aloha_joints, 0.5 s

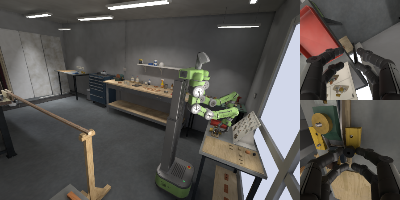R joints -40 5 50 46 109 165 145, 382 76 50, -27 -14 -95, 96 0 -27, 23, tips 19 -20 148, 18 19 146, -18 9 143, -18 -10 144. L joints 38 0 61 55 111 158 -49, 441 476 135, 0 0 -100, 54 84 -1, 26, tips 18 21 146, 18 -21 147, -18 -21 147, -18 21 147. Torso joints 802. Base. Camera 278 -1432 766, -44 84 -32, 87 49 8
[0.656, -0.002, 1.073, 0.958, 1.945, 2.755, -0.859, 0.20, 0.018, 0.021, 0.146, 0.018, -0.021, 0.147, -0.018, -0.021, 0.147, -0.018, 0.021, 0.147, -0.696, 0.089, 0.867, 0.808, 1.904, 2.879, 2.532, 0.18, 0.019, -0.020, 0.148, 0.018, 0.019, 0.146, -0.018, 0.009, 0.143, -0.018, -0.010, 0.144, 0.802, 0.000, 0.000, 0.000]

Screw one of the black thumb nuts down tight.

[0.656, -0.003, 1.073, 0.958, 1.945, 2.755, -0.859, 0.20, 0.018, 0.021, 0.146, 0.018, -0.021, 0.147, -0.018, -0.021, 0.147, -0.018, 0.021, 0.147, -0.697, 0.086, 0.872, 0.806, 1.909, 2.872, 2.512, 0.22, 0.019, -0.022, 0.147, 0.018, 0.022, 0.147, -0.018, 0.021, 0.146, -0.018, -0.020, 0.146, 0.802, 0.000, 0.000, 0.000]
